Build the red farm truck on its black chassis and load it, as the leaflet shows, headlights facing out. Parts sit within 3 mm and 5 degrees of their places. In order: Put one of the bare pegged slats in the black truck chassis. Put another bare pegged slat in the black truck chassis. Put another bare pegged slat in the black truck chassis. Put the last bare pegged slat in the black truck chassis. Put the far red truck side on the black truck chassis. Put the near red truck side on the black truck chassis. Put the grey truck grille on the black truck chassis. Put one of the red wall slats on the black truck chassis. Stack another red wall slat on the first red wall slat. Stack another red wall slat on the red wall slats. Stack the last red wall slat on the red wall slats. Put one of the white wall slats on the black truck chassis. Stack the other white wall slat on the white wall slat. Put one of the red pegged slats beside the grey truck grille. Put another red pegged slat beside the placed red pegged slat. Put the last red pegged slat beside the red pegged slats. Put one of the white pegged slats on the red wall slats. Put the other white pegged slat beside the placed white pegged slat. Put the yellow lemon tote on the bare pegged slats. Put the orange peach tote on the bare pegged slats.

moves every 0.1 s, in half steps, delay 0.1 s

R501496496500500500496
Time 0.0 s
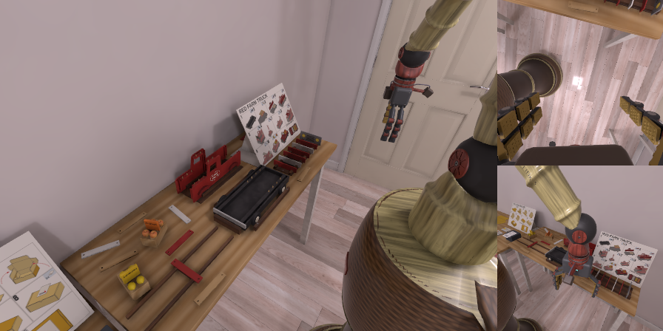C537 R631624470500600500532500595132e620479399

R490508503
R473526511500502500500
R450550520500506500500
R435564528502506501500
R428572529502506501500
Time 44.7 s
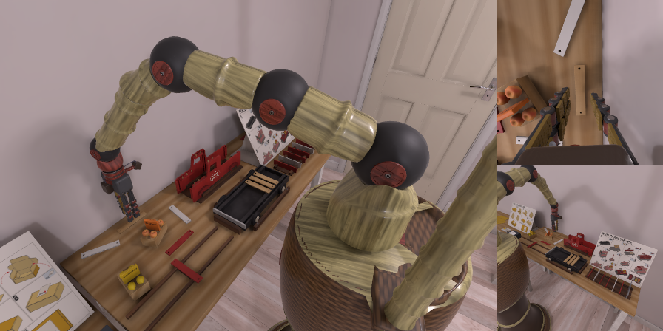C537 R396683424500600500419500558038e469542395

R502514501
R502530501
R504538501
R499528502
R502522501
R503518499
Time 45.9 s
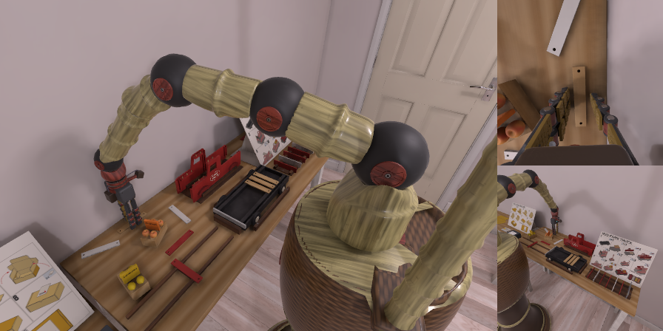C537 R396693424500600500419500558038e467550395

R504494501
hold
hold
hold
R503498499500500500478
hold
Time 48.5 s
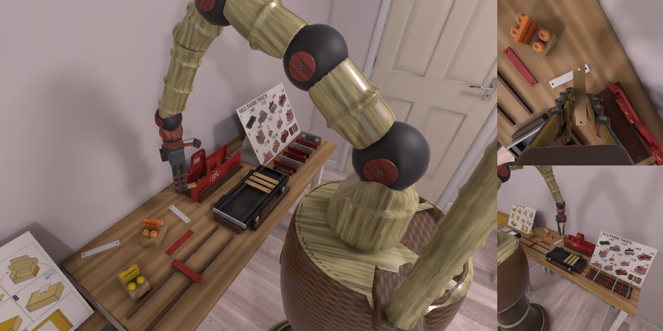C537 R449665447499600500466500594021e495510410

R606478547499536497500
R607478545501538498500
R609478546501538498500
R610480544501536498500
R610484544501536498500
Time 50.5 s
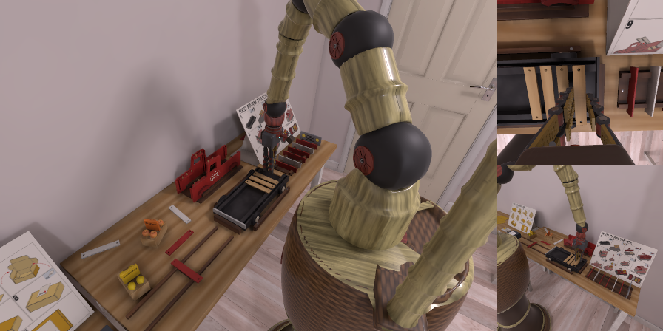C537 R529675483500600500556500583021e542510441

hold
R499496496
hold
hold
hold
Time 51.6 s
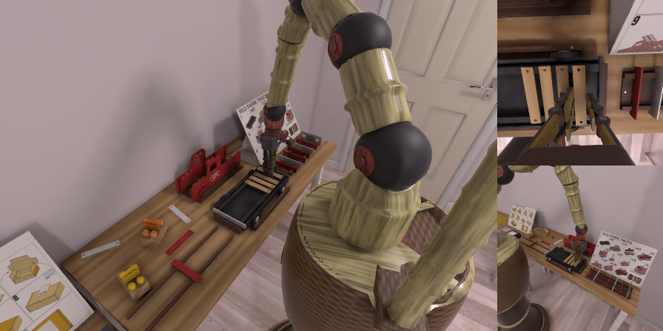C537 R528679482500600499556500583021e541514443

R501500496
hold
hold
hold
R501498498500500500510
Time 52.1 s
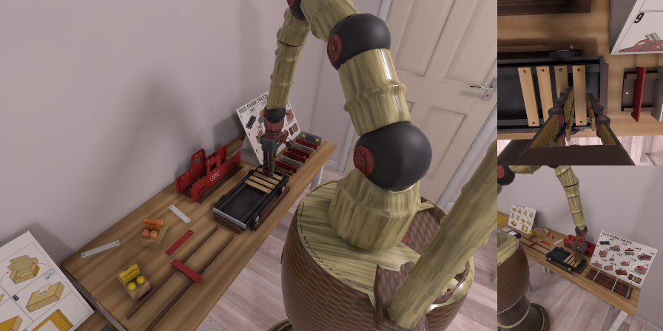C537 R528680482500600500556500583021e541514444

hold
hold
hold
R501496496
hold
hold
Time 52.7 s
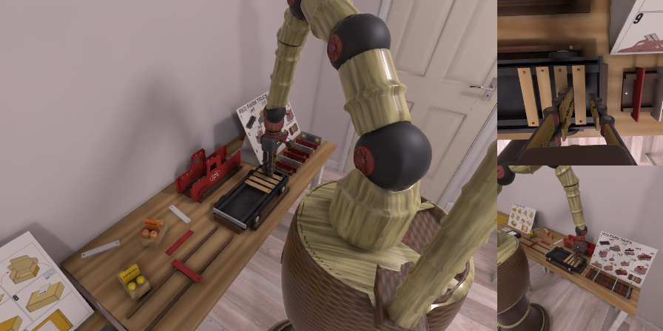C537 R528680482500600500556500583031e541514444

hold
hold
R498478499500502500495
R491458501500506500500
R473454509502516501500
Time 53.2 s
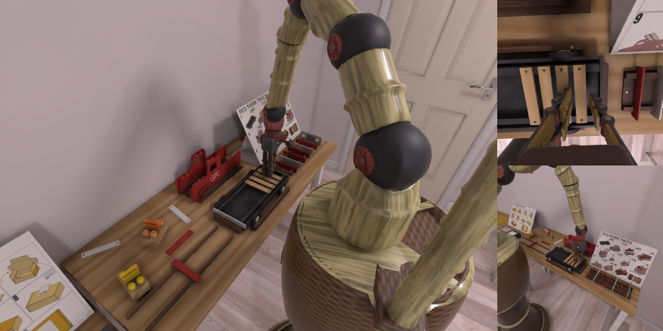C537 R528677483500600500557500582031e541511442

R458468510500528500500
R445478516500538500500
R440480519500540500500
R440480519500540500500
R443478518499540502500
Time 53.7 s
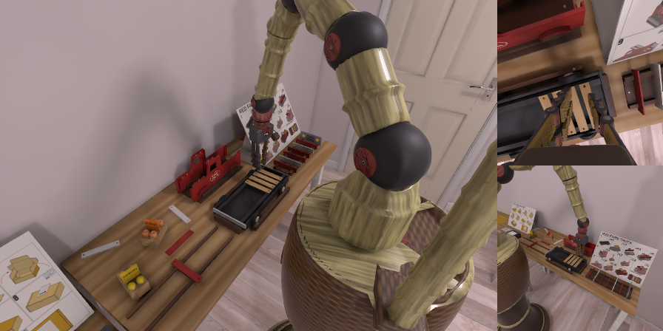C537 R514671487501600500579499561026e534510439

R443478516501540503500
R441478517501540503500
R438478518500540500500
R440480519500540500500
R441480517500540500500
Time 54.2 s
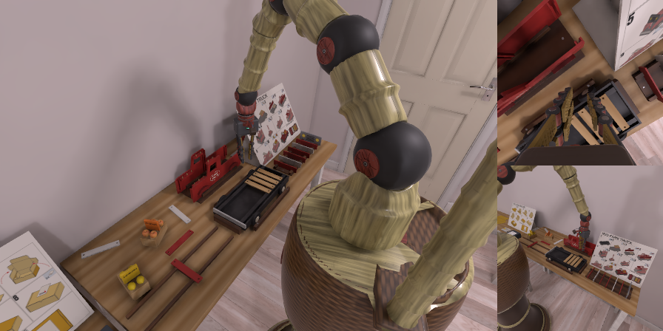C537 R499667492501600500596499529026e527512437

R441480517501540503500
R440478519501540503500
R443478518500540500500
R441478517500540500500
R438478518502540501500
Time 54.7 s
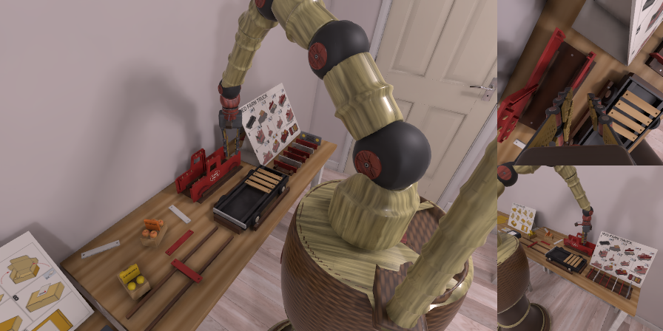C537 R484662497501600499600499494026e520515436

R441480517501540503500
R443480516499540502500
R443478518500540500500
R443480518502540501500
R441490517502540501500
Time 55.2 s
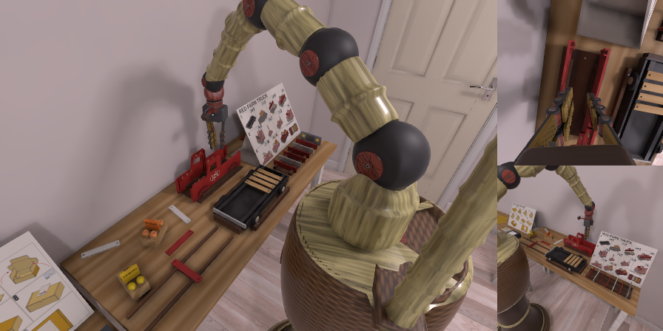C537 R468658502501600500592499460026e514520436

R445506516501538503500
R463542508499524502500
R484574503500510500500
R501580498
R503564497
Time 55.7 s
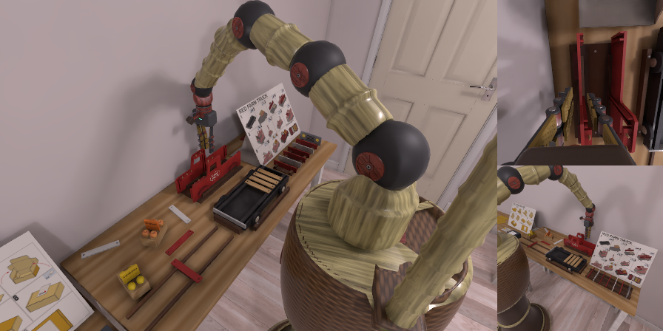C537 R460670505501600499582498443026e508534439

R503548497
R504540495
R501524498
R501508498
hold
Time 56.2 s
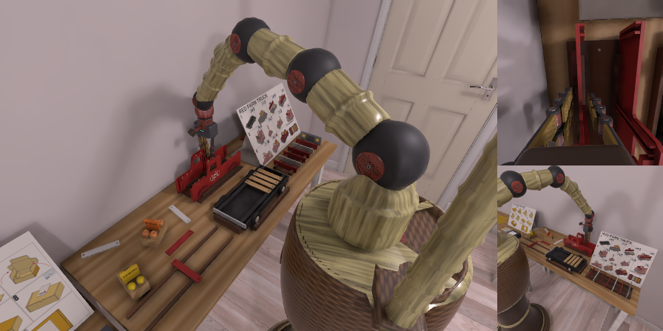C537 R460679505501600499583499444026e507540441

hold
hold
hold
R503496497500500500474
hold
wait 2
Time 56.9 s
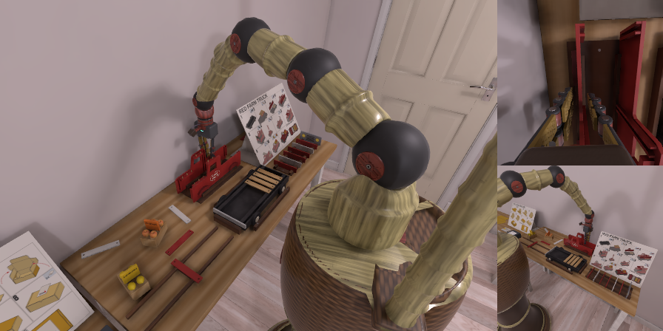C537 R460679505501600499583499444026e507540441

hold
hold
hold
R501496498
hold
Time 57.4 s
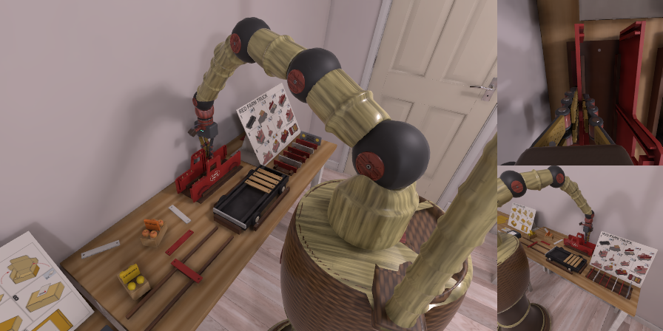C537 R460679505501600499583499444006e507540441

hold
R501492498
R501474498
R501452496501500503500
R501430496
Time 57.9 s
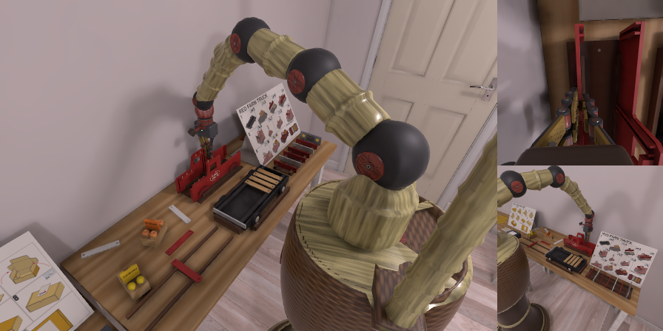C537 R460677505501600500583499444005e507537440

R501416496
R501402498
R501390498
R501382498
R503380499
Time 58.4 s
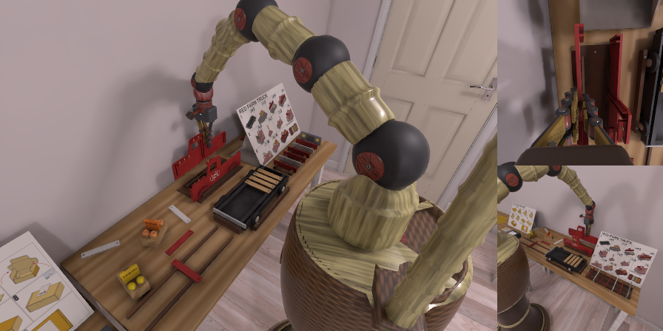C537 R460655505499600501583501444005e511520435

R503382497
R503382497
R504382495
R512388490
R541426470
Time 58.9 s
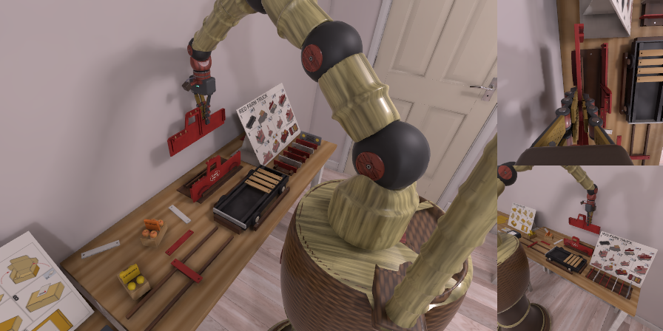C537 R460626505499600500583501444005e517505427

R570474449
R581526440
R575554444
R569574450
R563580455
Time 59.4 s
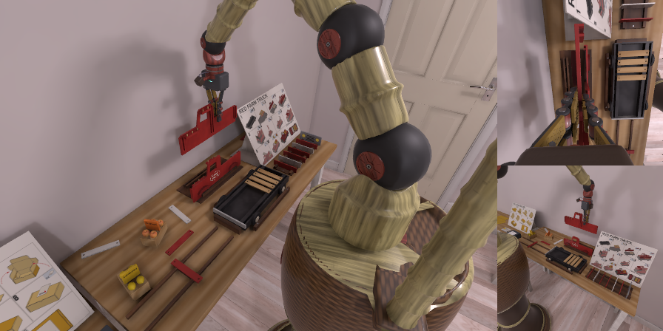C537 R477627493499600500583501444005e525495422

R561580454
R564578451
R567576450
R567578450
R563576455
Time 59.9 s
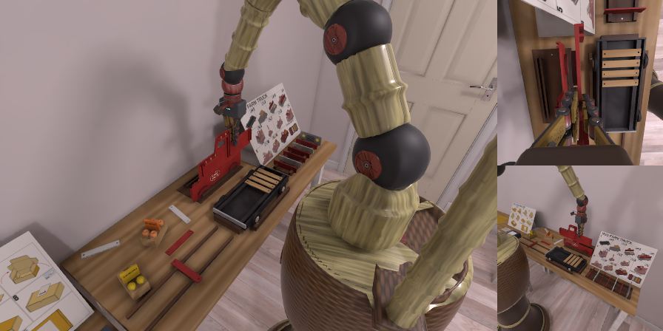C537 R493649482499600500583500444005e528498425

R557572459
R541560470
R525546479
R510524489
hold
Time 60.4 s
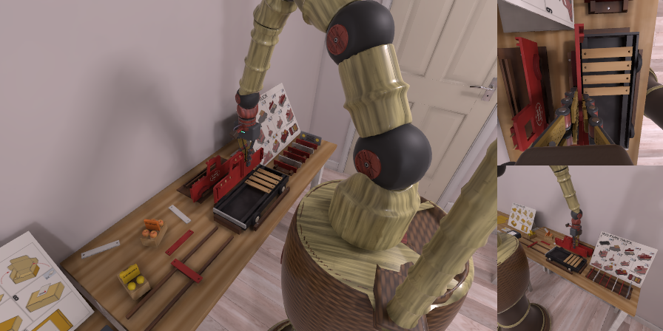C537 R503665474500600500583500444005e528504430

hold
R501494498
hold
R502500501497500501500
R503508503497500503500
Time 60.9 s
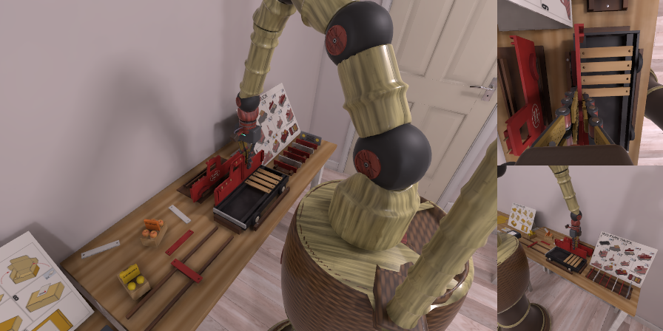C537 R503665474500600500583500444005e528504430

R504514501497500503500
R503514499
R501510498
R499508497
R499510496
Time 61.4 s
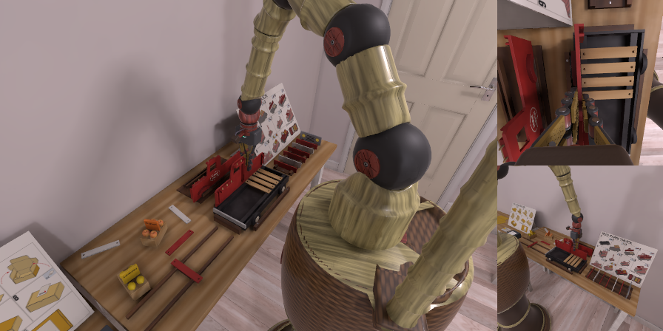C537 R504669475498600498583500444005e528508432

R501512496
R501514496
R501514496503500499500
R500510494
Re483506513
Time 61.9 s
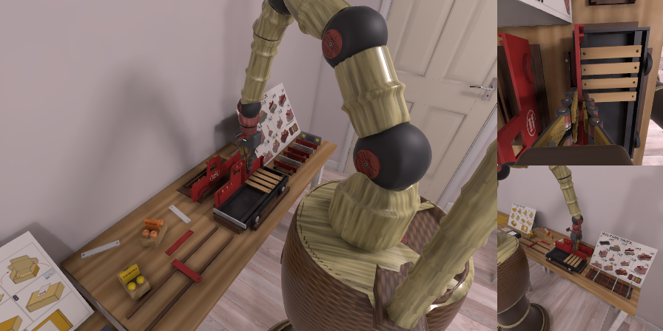C537 R504673475499600499583500444005e527510433

R499498496500500500500
hold
hold
R503498499500500500520
hold
hold
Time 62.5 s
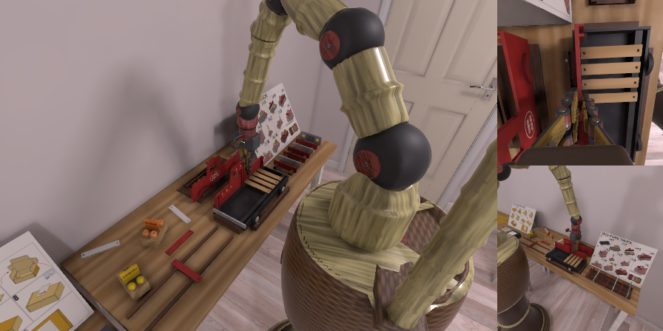C537 R503674475500600499583500444005e526510434

hold
hold
hold
hold
hold
hold
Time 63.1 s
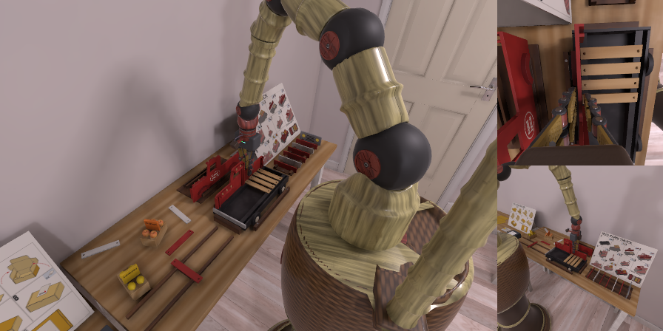C537 R503674475500600499583500444021e526511434

hold
hold
hold
R501476496
R501454496
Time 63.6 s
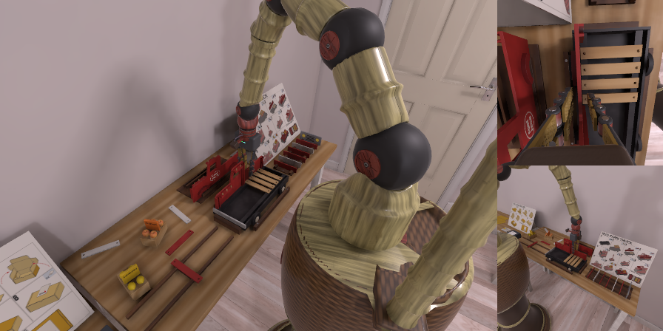C537 R503673475500600499583500444026e527510433

R501440498
R501438496
R498424499
R491416507
R463440527
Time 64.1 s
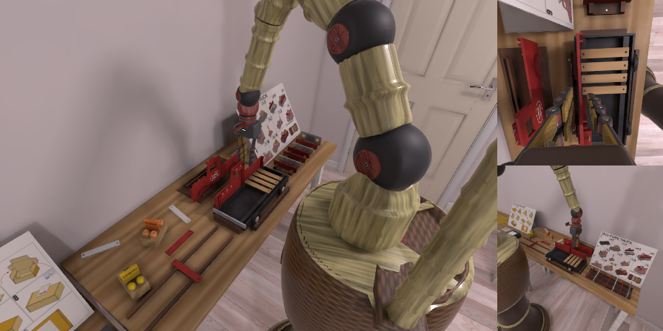C537 R503656475499600500583500444026e530498426

R434478546
R417506559
R414516562
R425530554
R441546540
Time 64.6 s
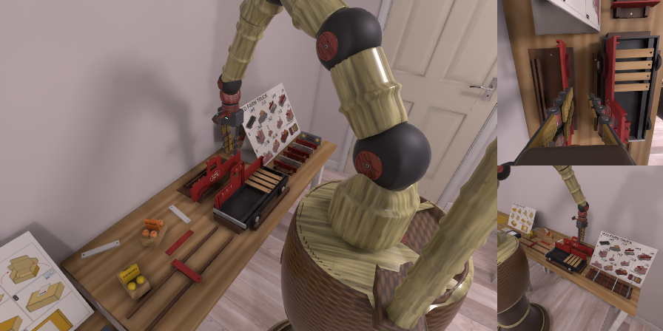C537 R483657489500600499583499444026e521508431

R469564521
R489572507
R501568498
R503554497
R503546497
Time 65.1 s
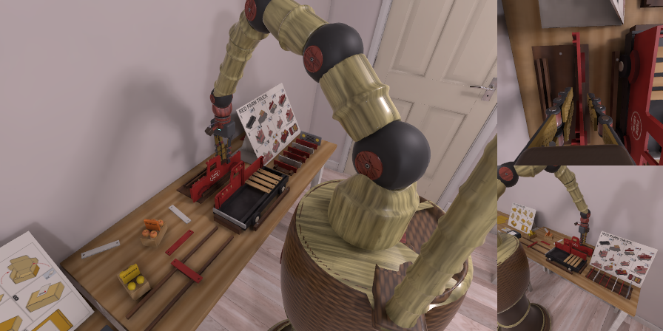C537 R479674493500600499583499444026e516523437

R501538496
R501524496
hold
hold
hold
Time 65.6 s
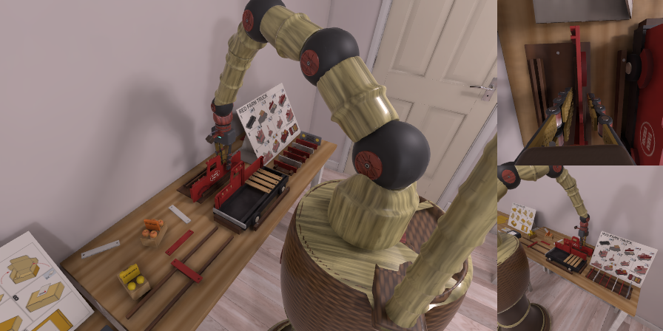C537 R479679492500600499583500444026e515527439

hold
R501496498500500500474
hold
hold
hold
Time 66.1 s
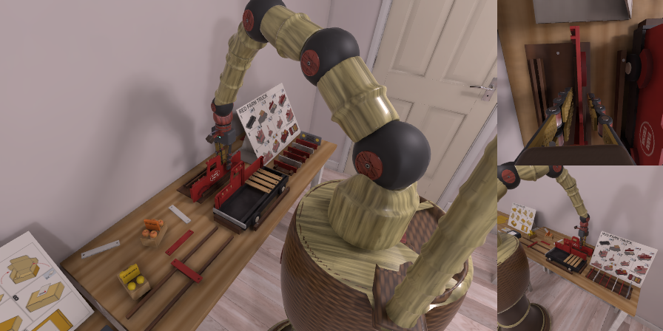C537 R479679493500600499583500444026e515527439

hold
hold
hold
hold
hold
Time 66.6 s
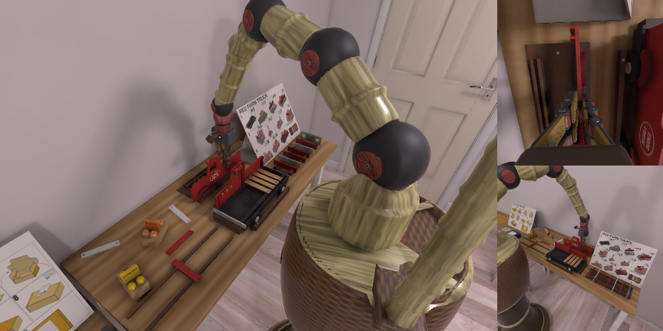C537 R479679492500600499583500444006e515527439

hold
R501486498
R501466498
R501442498
R501424496
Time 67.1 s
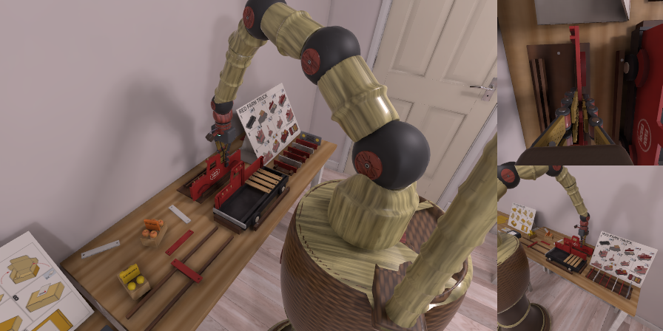C537 R479672493500600500583500444005e516523437

R501412496500500500500
R501398496
R501386498
R501382498
R506386496
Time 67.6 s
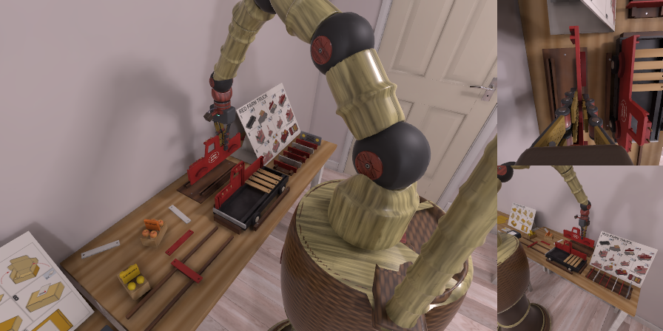C537 R479649492500600500583500444005e521506429

R515390488
R537416475
R566456454
R588494438
R594508434
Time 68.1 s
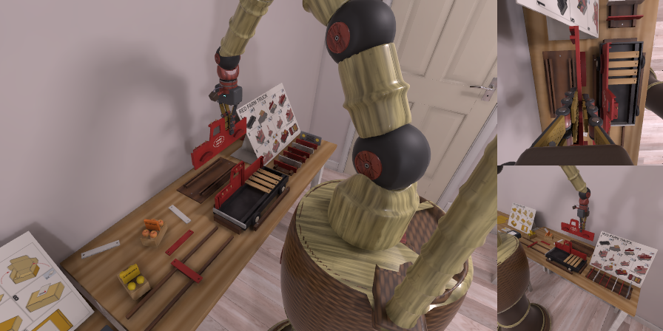C537 R491634485499600500583501444005e530491419

R591514435
R589522436
R584536439
R577554445
R571568449
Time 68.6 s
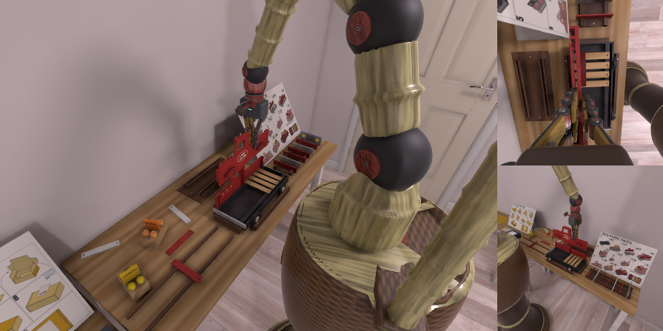C537 R512642470499600500583500444005e539487416

R568574452
R566572452
R564568453
R553560460
R535550472
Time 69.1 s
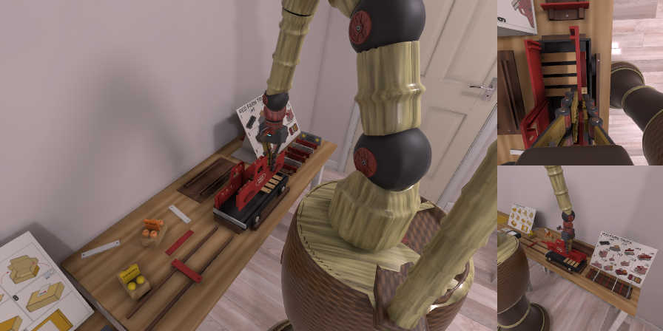C537 R528661459500600500583500444005e543494424

R518534485
R506514494
hold
hold
hold
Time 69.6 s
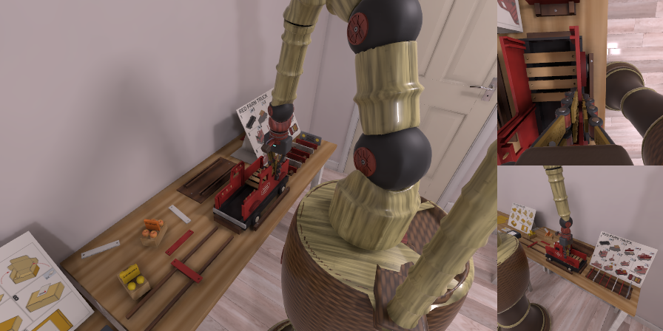C537 R530666457500600500583500444005e543497426

hold
R501506498497500503500
R500516500
R501520498497500503500
R500514500
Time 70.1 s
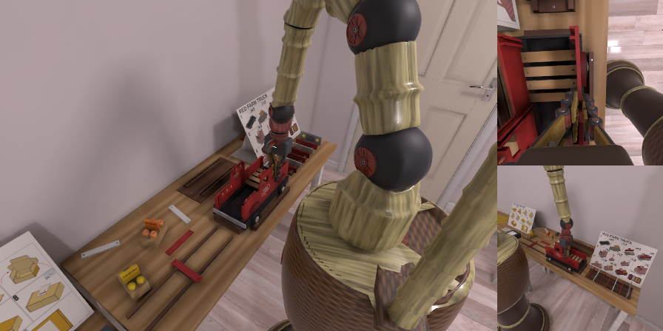C537 R530669457499600498583500444005e543500429

R501512496
R501514496
R499516496503500499500
R499516496
R499508496503500499500
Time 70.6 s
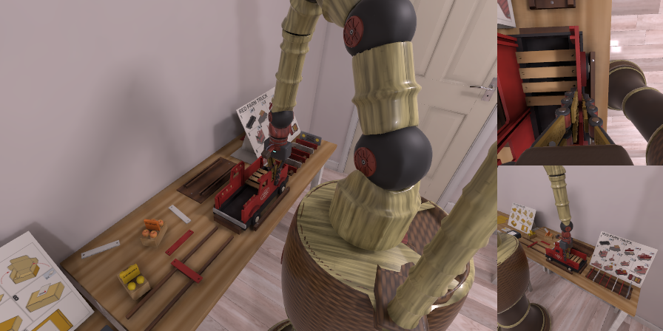C537 R530674457499600499583500444005e541504431

hold
hold
hold
R501500496500500500520
hold
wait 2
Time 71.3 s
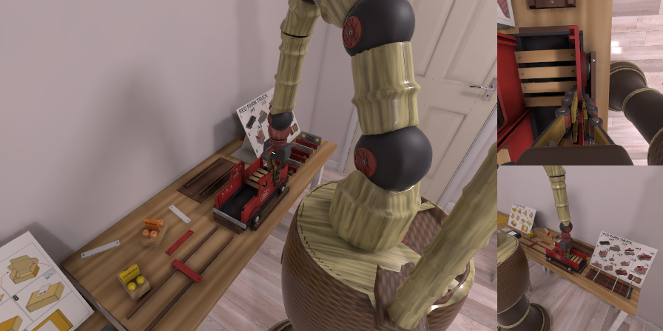C537 R530674457499600499583500444006e541504431

R501498498
hold
hold
hold
hold
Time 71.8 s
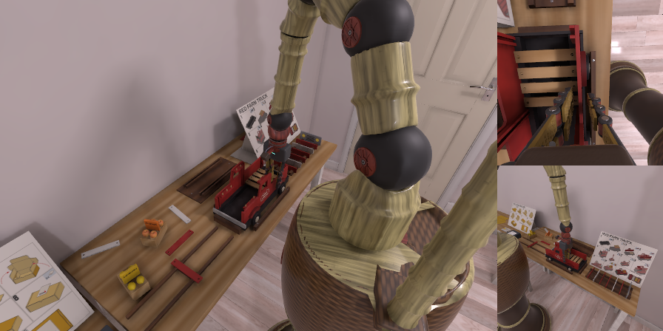C537 R530674457499600499583500444026e541504431

hold
R503474499501500498504
R503452499
R501434498
R503430497
R509424512500494500500
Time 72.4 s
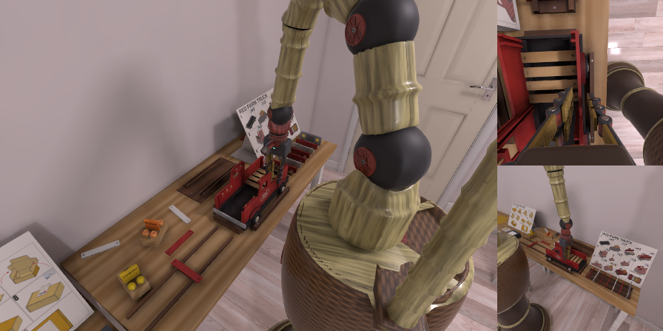C537 R530665457500600500583500444028e543495425

R519428530500488500500
R534458559500476500500
R547494583500466500500
R555518596498460499500
R555520601500458500500
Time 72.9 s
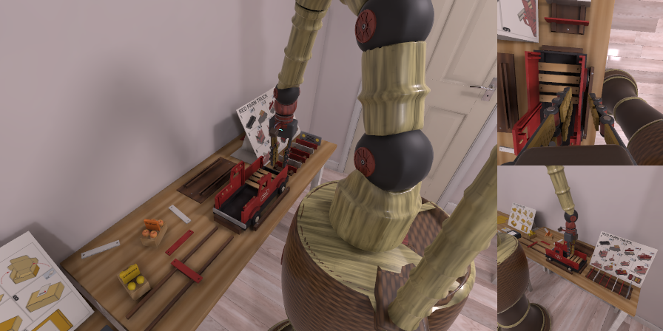C537 R537656470500600499592500460030e551494427

R555518596500458500500
R556516592503458499500
R555516594503460499500
R555518594503460499500
R555518596503458499500
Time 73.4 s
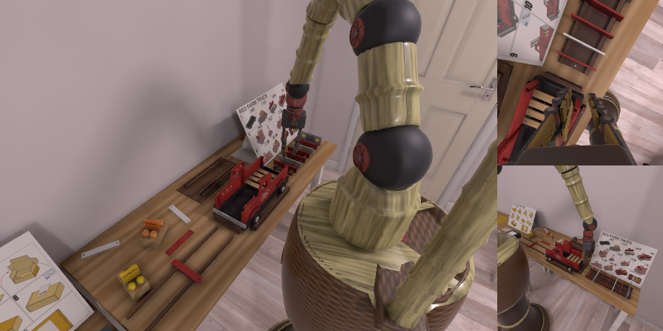C537 R551661496500600498600500496030e560506440

R555518596503458499500
R555518596502460501500
R555518596504460501500
R556518597504458499500
R555516596503458499500
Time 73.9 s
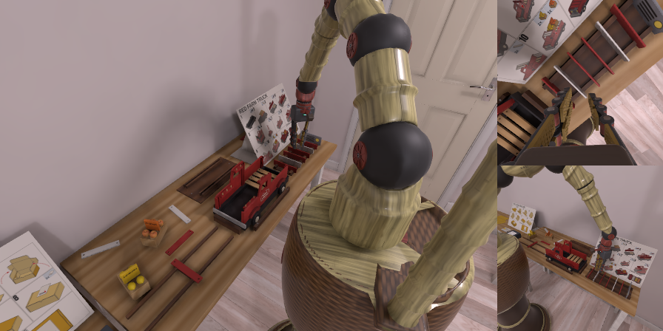C537 R565667521499600498595501532030e568521452

R555516596503460499500
R553518596503460499500
R555518596504460499500
R553518596504460501500
R551516589504460501500
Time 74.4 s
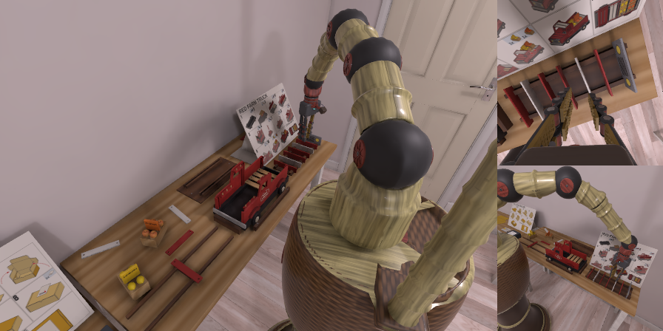C537 R578672546500600499577501563030e576545461

R544516578503462499500
R534510559503472499500
R522508538503484499500
R515506523504490499500
R511506517504492499500
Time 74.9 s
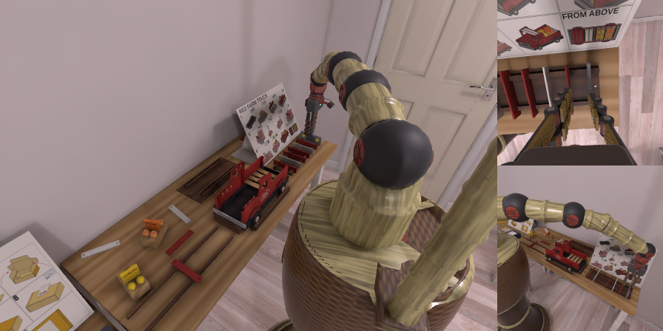C537 R587676563500600499559501580030e579571465

R511506510502494501500
R506504500502496501500
R503502491
hold
hold
